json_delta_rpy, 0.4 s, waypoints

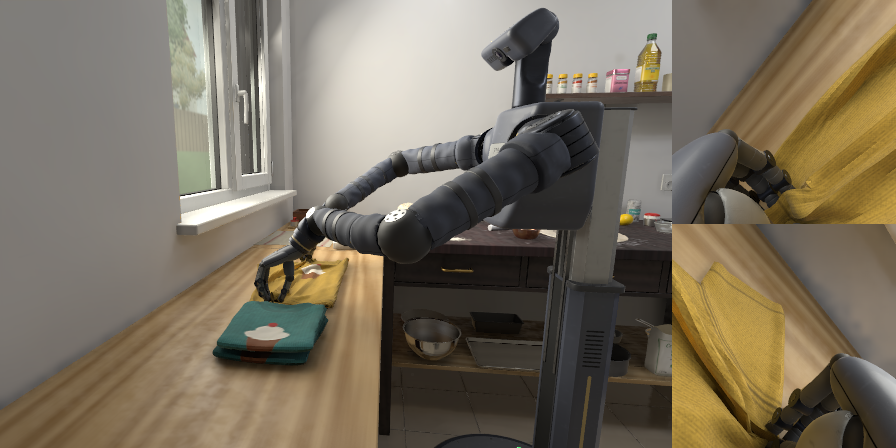R 645 -250 867, 4 -21 -98, 100 0 4, 1, tips 14 37 125, 21 52 126, 1 52 127, -13 47 122, -28 49 110. L 646 107 867, 4 21 -98, -100 0 -4, 15, tips 15 -31 124, 21 -63 125, 4 -59 126, -13 -59 122, -27 -60 109. Base. Camera 377 980 1206, 13 -98 -17, -99 -13 0

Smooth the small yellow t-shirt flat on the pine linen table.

{"right": {"position": {"x": -0.3, "y": -0.5, "z": -3.1}, "rotation": {"roll": -0.2, "pitch": -0.4, "yaw": 0.0}, "grip": 0.00, "thumb": {"thumb_x": 6.3, "thumb_y": 41.2, "thumb_z": -22.7}, "index": {"index_x": -3.0, "index_y": -25.8, "index_z": -13.0}, "middle": {"middle_x": 3.9, "middle_y": -13.8, "middle_z": -7.5}, "ring": {"ring_x": 0.0, "ring_y": -0.2, "ring_z": -0.1}, "little": {"little_x": 0.2, "little_y": 0.5, "little_z": 0.0}}, "left": {"position": {"x": -3.9, "y": -0.3, "z": -2.0}, "rotation": {"roll": 0.1, "pitch": 0.5, "yaw": -0.3}, "grip": 0.00, "thumb": {"thumb_x": 0.0, "thumb_y": -7.7, "thumb_z": 0.1}, "index": {"index_x": 0.0, "index_y": 8.2, "index_z": 0.1}, "middle": {"middle_x": 0.0, "middle_y": 9.5, "middle_z": -0.3}, "ring": {"ring_x": 0.0, "ring_y": 9.9, "ring_z": 0.1}, "little": {"little_x": -0.3, "little_y": 7.6, "little_z": 0.0}}, "base": {"forward": -0.2, "left": 0.0, "turn_left": 0.0}}
